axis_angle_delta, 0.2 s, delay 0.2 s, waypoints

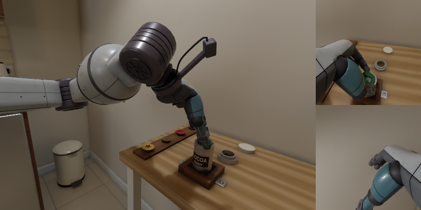R 708 -295 1298, 82 55 13, 57 -82 -11, 119, tips 21 -14 152, 30 130 154, 6 130 155. L 671 -75 968, 17 -43 -89, -89 -45 5, 21, tips 21 -29 153, 22 -87 154, 9 -54 84. Base. Camera 312 -223 1139, 73 64 -24, 66 -75 3

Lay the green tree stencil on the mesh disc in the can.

right position: 0.1 0.1 0.0; rotation: -0.05 -0.04 1.00 0.8
left position: 0.0 0.0 -0.2; rotation: -0.26 0.96 -0.03 0.1; gripper: 2.3; thumb: 0.0 0.1 0.0; index: 0.0 -0.1 0.0; middle: 0.0 0.0 0.1
base: 0.0 0.0 0.0
